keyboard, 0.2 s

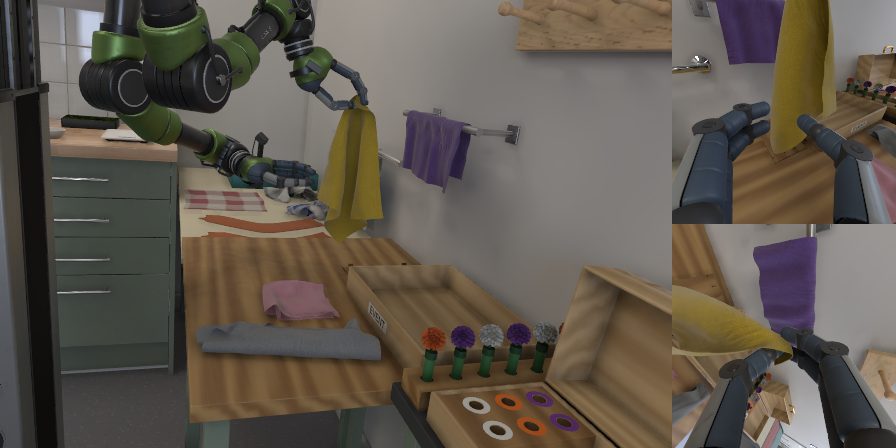R 54 60 1128, 87 48 10, 47 -87 11, 0, tips 0 -4 146, 12 5 148, -12 4 147. L -44 246 1185, 98 6 -21, -21 12 -97, 29, tips 0 23 146, 12 -23 146, -12 -23 147. Camera 455, 3 28 96, 99 -10 0

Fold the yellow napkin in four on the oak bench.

L> a2 f4 s24 k3 e5 l1 x1 index 0 3 0
